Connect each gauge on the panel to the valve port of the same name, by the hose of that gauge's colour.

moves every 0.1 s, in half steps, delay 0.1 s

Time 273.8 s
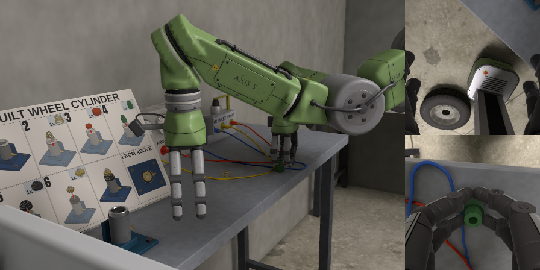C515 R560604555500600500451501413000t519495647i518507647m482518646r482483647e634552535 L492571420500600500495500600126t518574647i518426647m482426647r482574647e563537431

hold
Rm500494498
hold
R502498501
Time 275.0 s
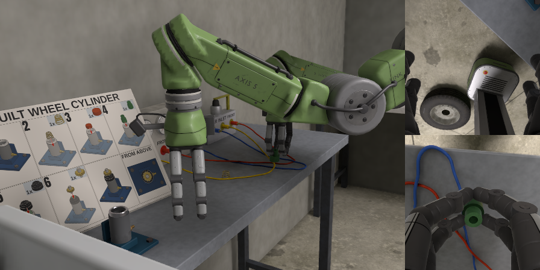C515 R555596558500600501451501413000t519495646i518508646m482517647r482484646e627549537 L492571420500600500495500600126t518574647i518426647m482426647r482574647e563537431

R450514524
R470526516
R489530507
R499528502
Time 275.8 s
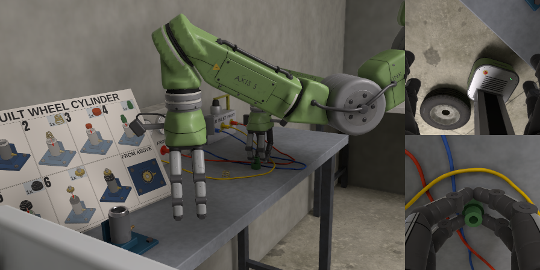C515 R543604563500600499451500413000t519495646i518508646m482517647r482484646e616550541 L492571420500600500495500600126t518574647i518426647m482426647r482574647e563537431

Rt500502498
hold
hold
hold
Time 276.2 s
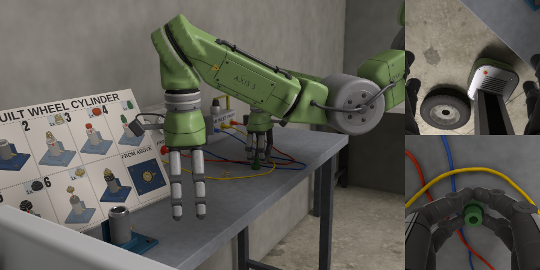C515 R542604563500600499451499413000t519495646i518507646m482517647r482484646e616551541 L492571420500600500495500600126t518574647i518426647m482426647r482574647e563537431

hold
R504500499
hold
hold
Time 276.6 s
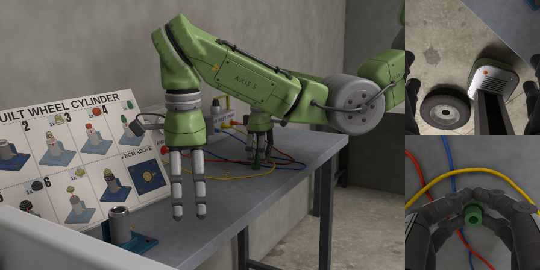C515 R543604563500600499451499413000t519494646i518507646m482517647r482484646e616551541 L492571420500600500495500600126t518574647i518426647m482426647r482574647e563537431

R502498501
hold
Rt500501500i500499499m500496499r500505499
Rt500492500i500507500m500500499r500499499
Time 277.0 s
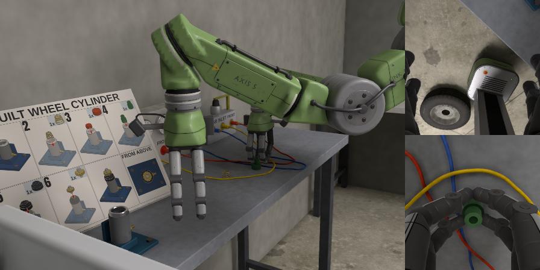C515 R543604563500600499451499413000t519494646i518507646m482517647r482484646e616551541 L492571420500600500495500600126t518574647i518426647m482426647r482574647e563537431

Rt500482501i500516501m500506500r500494500
Rt500481501i500518501m500507500r500492500
Rm500507500r500492500
Rt500495500i500506500m500504500r500496500
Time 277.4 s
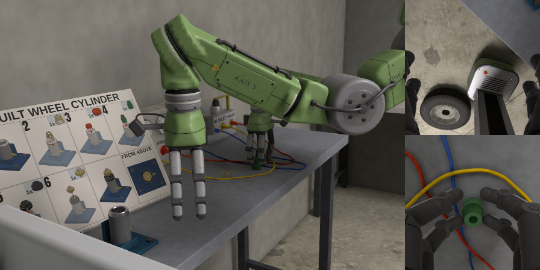C515 R543604563500600499451499413024t518479647i518519647m482521647r482480646e616551541 L492571420500600500495500600126t518574647i518426647m482426647r482574647e563537431

Rt500499500m500501500
hold
hold
Rt500501500i500499500
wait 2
R502490501t500494500i500506500m500506500r500494500
R502478501t500489500i500511500m500512500r500488500
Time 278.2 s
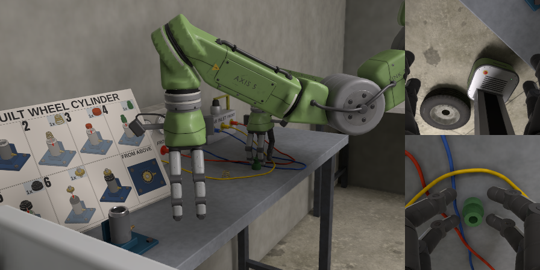C515 R543604563500600499451499413033t518475647i518525647m482524647r482476646e616551541 L492571420500600500495500600126t518574647i518426647m482426647r482574647e563537431

R502460501501500503500t500488500i500513500m500513500r500487500
R502446501503500503500
R503444499505500506500
R504452499504500508500
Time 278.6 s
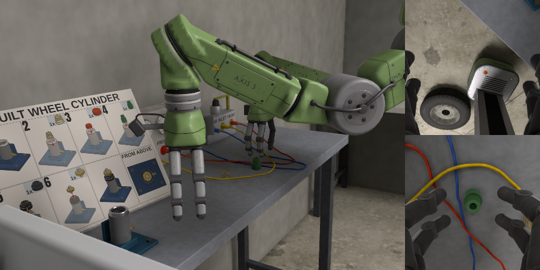C515 R543595563498600501451500413058t518463647i518537647m482537647r482463647e617549541 L492571420500600500495500600126t518574647i518426647m482426647r482574647e563537431

R504464499505500506500
R502478501503500503500
R502490501
hold
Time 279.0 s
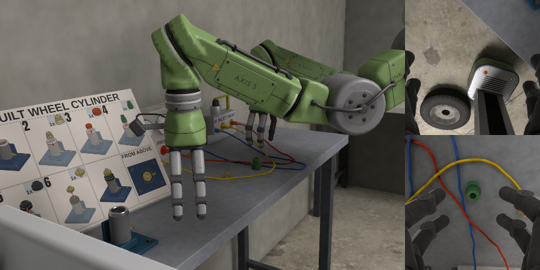C515 R543588563494600504451500413059t518462647i518538647m482538647r482462646e618547540 L492571420500600500495500600126t518574647i518426647m482426647r482574647e563537431

hold
R502500501
hold
hold
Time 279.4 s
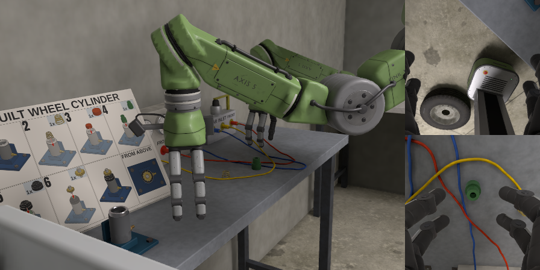C515 R543588563494600504451500413059t518462647i518538647m482538647r482462646e618547540 L492571420500600500495500600126t518574647i518426647m482426647r482574647e563537431

hold
hold
hold
hold
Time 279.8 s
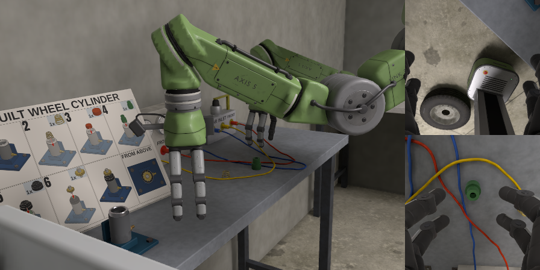C515 R543588563494600504451500413059t518462647i518538647m482538647r482462646e618547540 L492571420500600500495500600126t518574647i518426647m482426647r482574647e563537431

done
